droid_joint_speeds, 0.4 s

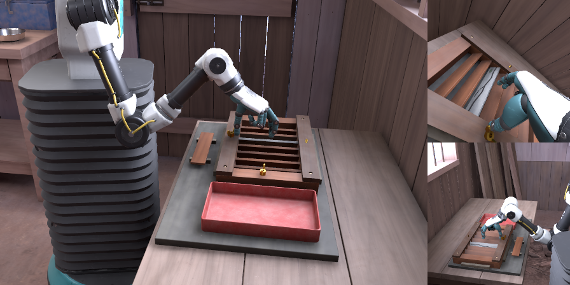R joints 15 7 124 -1 -99 12, 460 -277 89, 0 0 -100, 98 -21 0, 81, tips 7 2 125, 24 99 125, 6 98 125, -10 40 66, -22 39 60. Torso joints 295. Base. Camera 247 -1334 603, 8 88 -46, 100 -9 1

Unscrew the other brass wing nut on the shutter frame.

[-0.15, 0.13, 0.17, 0.11, -0.02, 0.09, 0.08, 0.008, -0.009, -0.001, 0.000, 0.000, 0.000, 0.000, 0.000, 0.000, 0.000, 0.000, 0.000, 0.000, 0.000, 0.000, 0.000, 0.000, 0.000, 0.000]
